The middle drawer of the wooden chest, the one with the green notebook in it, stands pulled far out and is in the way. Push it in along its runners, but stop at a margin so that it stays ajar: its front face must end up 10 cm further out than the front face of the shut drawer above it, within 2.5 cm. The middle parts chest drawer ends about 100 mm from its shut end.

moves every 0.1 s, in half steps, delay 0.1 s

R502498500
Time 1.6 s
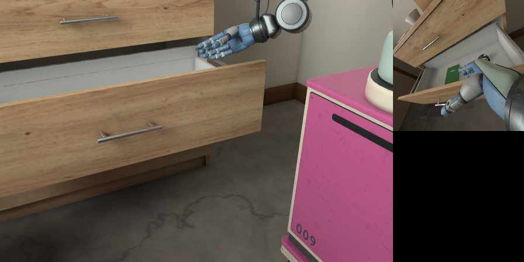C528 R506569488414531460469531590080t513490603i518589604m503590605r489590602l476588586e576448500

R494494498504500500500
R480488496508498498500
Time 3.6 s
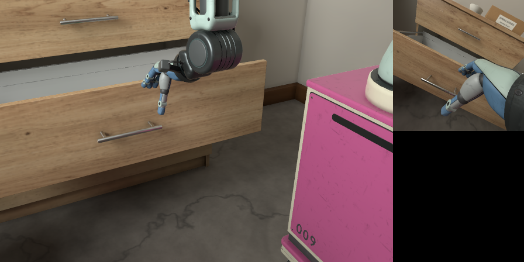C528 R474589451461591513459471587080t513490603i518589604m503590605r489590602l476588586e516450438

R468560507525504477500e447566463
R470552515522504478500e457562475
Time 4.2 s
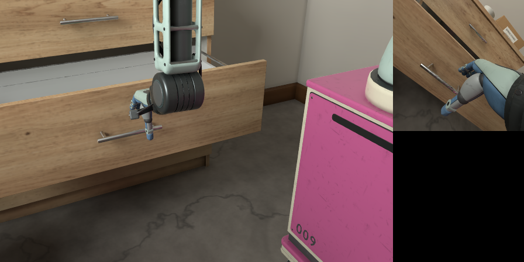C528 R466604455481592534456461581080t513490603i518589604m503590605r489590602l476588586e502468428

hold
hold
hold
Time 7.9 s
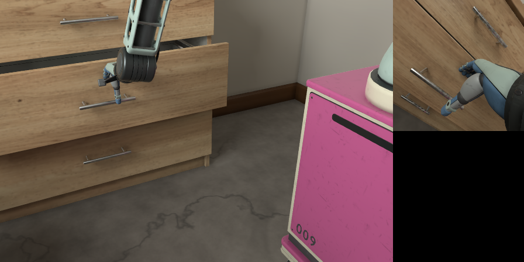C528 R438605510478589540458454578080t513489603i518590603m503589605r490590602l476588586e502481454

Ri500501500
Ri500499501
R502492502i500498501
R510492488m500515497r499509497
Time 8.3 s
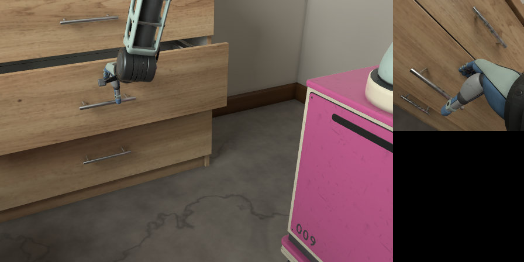C528 R438605510478589540458454578080t513490603i518589604m503589605r490590602l476588586e502481454

R521488464498500498500i500500501
R531484443i500501500m500508498r499500500
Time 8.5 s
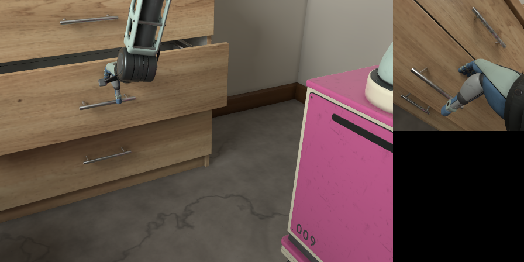C528 R439605509478589540458454578080t513490603i518588604m504595604r490596600l476588586e502480453

R535476431498500500500m500493502r500494503
R538468427496500500500m500488503r501493503e515454470
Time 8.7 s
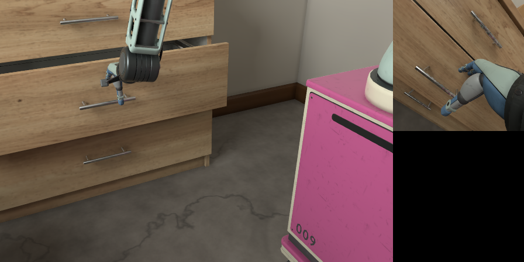C528 R442604504479589540457455579080t513489603i518589604m503603602r489598599l476588586e502477450

R535462433m500489502r501494502e519452472
R533458435498500498500m500494501e519450468
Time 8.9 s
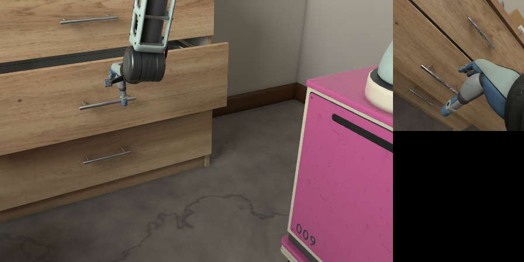C528 R445601498479590539457455579080t513489603i518588604m504598604r489594601l476588586e504472447

R529458441r500499500
R525460453
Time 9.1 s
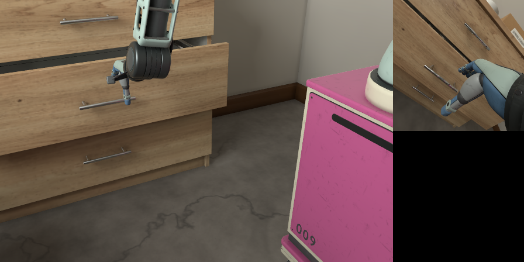C528 R449596489479590538457457579080t513489603i518589604m504590605r490590602l476588586e506466443

R519468466
R512480482498500500500
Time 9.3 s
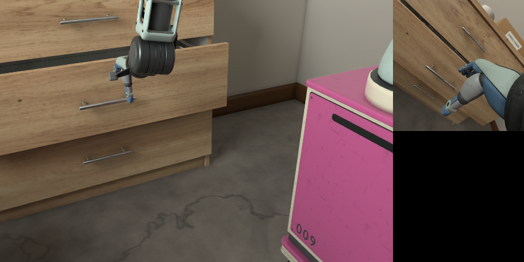C528 R451593484479590538457457579080t513490603i518589604m504590605r490590602l476588586e508462440

R506490492
R502494496
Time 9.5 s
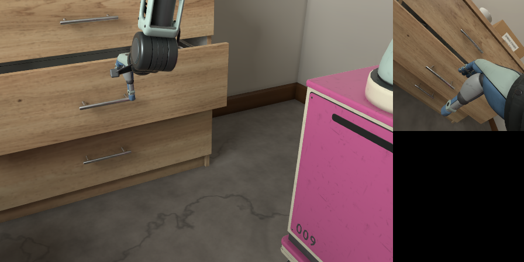C528 R453590481479591537457458580080t513490603i518589604m504590605r490590602l476588586e509460439

hold
hold
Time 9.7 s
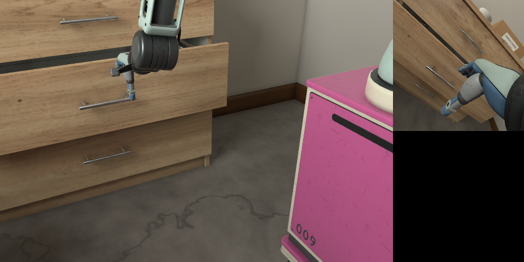C528 R453590481479591537457458580080t513490603i518589604m504590605r490590602l476588586e509459438

hold
hold
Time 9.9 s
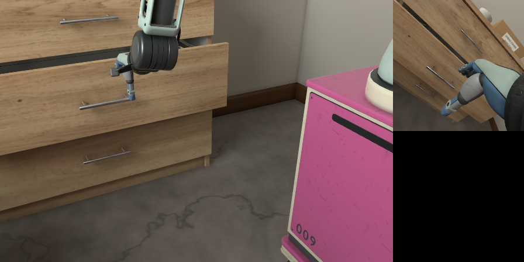C528 R453590481479591537457458580080t513490603i518589604m504590605r490590602l476588586e509459438

R502496500
hold
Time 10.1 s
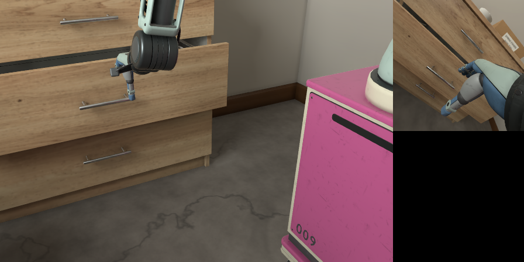C528 R453590481479591537457458580080t513490603i518589604m504590605r490590602l476588586e509459438

hold
hold
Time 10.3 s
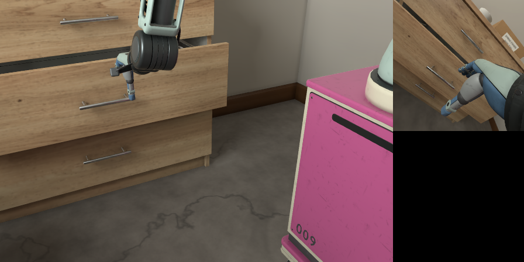C528 R453590481480591537457458580080t513490603i518589604m504590605r490590602l476588586e509459438

hold
hold
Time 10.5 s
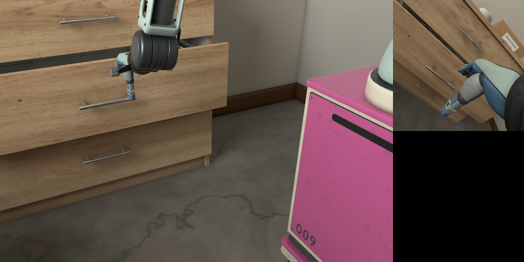C528 R453590481480591537457458580080t513490603i518589604m504590605r490590602l476588586e509459438

done
